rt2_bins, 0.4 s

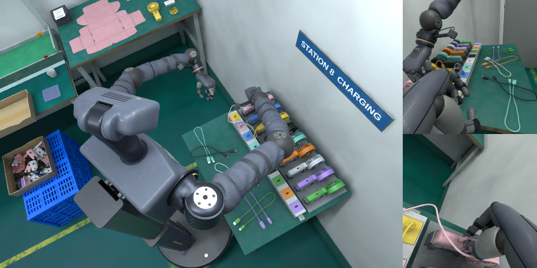R 646 24 94, 13 -1 -99, 57 82 6, 0, tips 12 38 124, 17 52 126, 7 45 62, -10 43 56, -22 41 51. L 491 194 156, -48 -24 -84, -13 97 -20, 11, tips 17 -29 106, 17 -66 108, 6 -44 74, -10 -40 66, -22 -39 60. Base. Camera 19 -386 1224, 26 39 -88, 65 -75 -14

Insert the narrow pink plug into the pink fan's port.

0 127 127 122 129 129 127 254 128 128 128 128 127 127 128 128 128 128 128 128 128 129 128 128 128 128 128 128 128 225 128 128 128 128 128 128 128 128 128 128 128 128 128 128 128 128 128 128
